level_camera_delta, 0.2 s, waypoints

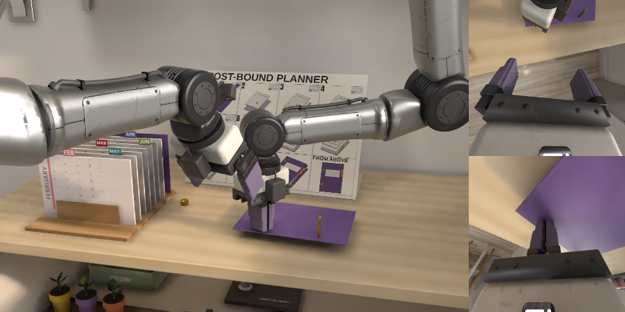R 45 387 839, 0 100 0, 78 0 63, 4. L -17 258 716, 30 85 44, 82 0 -57, 94. Base. Camera 1184, 0 29 96, 100 1 0

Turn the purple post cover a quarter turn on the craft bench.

R494499512500518500496 L500500500 B500500500
